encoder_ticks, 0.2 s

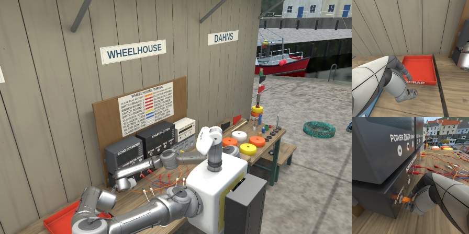R joints 80 1 -85 35 -140 89 -18, 772 3 45, 60 -2 -80, -3 -100 1, 0, tips 17 40 133, 17 64 135, 7 48 68, -11 47 60. L joints 103 109 -110 131 -116 41 -90, 489 357 252, 18 -38 -91, -90 -43 1, 16, tips 15 -28 134, 16 -74 136, 6 -47 80, -11 -43 71. Torso joints 784. Base. Camera -448 836 1168, 61 -69 -38, -76 -65 -3
2960,2063,1079,2449,460,3056,1838,0,17,40,133,17,64,135,7,48,68,-11,47,60,3218,3291,796,3535,730,2515,1027,16,15,-28,134,16,-74,136,6,-47,80,-11,-43,71,784,0,0,2048

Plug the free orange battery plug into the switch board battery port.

2961,2057,1081,2434,458,3048,1833,0,20,76,114,25,26,113,7,48,68,-11,47,60,3217,3291,796,3534,731,2513,1026,16,15,-28,134,16,-74,135,6,-47,80,-11,-43,71,784,0,0,2048
